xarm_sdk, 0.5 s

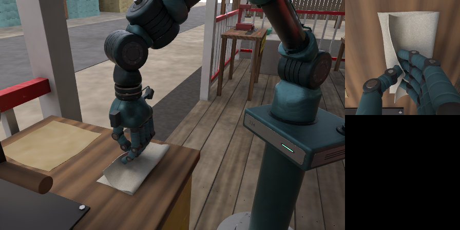R 646 90 855, 0 0 -100, -71 70 0, 0, tips 0 -9 145, 35 0 145, 12 3 148, -12 3 148, -35 -3 146. Camera 761 619 1215, -35 -83 -44, -93 38 1
arm.set_servo_cartesian([645.7, 90.5, 854.6, 179.9, -0.1, -134.4])
arm.set_gripper_position(0)
arm.move_thumb(0.0, -9.4, 145.1)
arm.move_index(34.5, 0.5, 145.2)
arm.move_middle(11.5, 3.1, 147.8)
arm.move_ring(-11.5, 3.2, 147.7)
arm.move_little(-34.5, -2.7, 145.7)

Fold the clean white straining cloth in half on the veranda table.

arm.set_servo_cartesian([654.7, 81.5, 847.2, 180.1, 0.0, -134.4])
arm.move_thumb(0.0, -1.2, 141.8)
arm.move_index(34.5, 0.6, 145.2)
arm.move_middle(11.5, -3.1, 145.1)
arm.move_ring(-11.5, -1.8, 145.7)
arm.move_little(-34.5, -2.8, 145.7)
